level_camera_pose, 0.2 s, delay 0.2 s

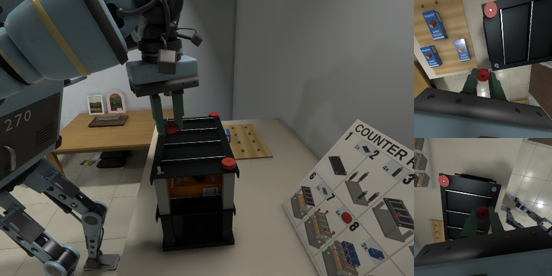R -76 182 383, 0 100 2, -88 1 -48, 26. L -110 183 625, 0 100 0, -32 1 -95, 27. Base. Camera 1307, -1 48 88, 100 2 0
R481546346500600502412501452026 L472546406500600500468501405027 B500500500

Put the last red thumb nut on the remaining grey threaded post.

R481545347500600501412500452000 L473546407500600500468500405000 B494481469
